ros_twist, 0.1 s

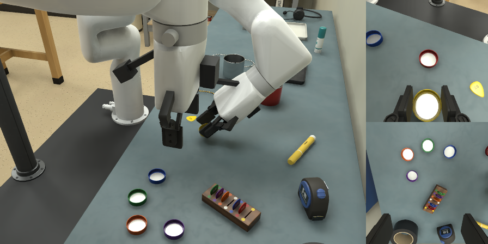R 378 -102 221, 0 0 -100, 0 100 0, 89. L 374 134 54, -68 -24 -70, -39 92 6, 39. Camera 514 -540 552, -24 78 -58, 96 28 -1

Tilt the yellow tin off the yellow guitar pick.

right_twist: {linear: {x: 0.000, y: 0.000, z: 0.000}, angular: {x: 0.00, y: 0.00, z: 0.00}}
right_gripper: {position: 0.089}
left_twist: {linear: {x: 0.024, y: -0.011, z: -0.044}, angular: {x: -0.22, y: 0.43, z: -0.08}}
left_gripper: {position: 0.029}
